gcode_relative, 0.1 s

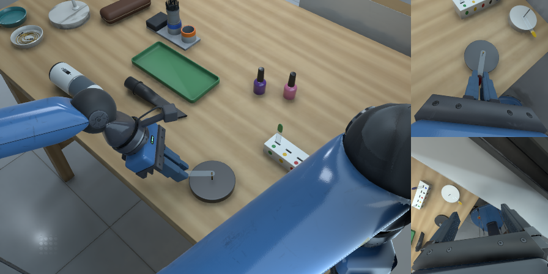R 568 -49 247, 0 0 -100, -18 -98 0, 94. L 409 253 46, 56 -10 -82, -17 -98 0, 11. Camera 404 -204 720, 8 62 -78, 98 -17 -3

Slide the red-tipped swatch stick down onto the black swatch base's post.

T2 G91 G1 X0.0 Y0.0 Z-0.7 A0.0 B0.0 C0.0 S8.2
